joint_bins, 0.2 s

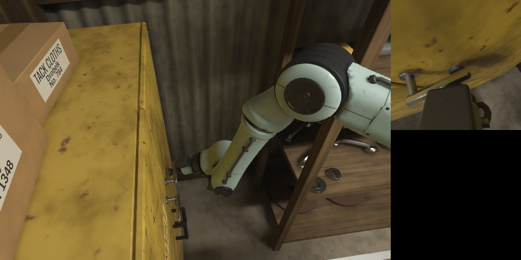R joints -44 78 6 88 -32 -44 3, 733 499 770, 23 83 -50, 96 -26 0, 40. Camera 239 450 1467, 69 -6 -72, -13 -99 -4

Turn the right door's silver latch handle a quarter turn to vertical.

128 119 128 135 127 128 131 255
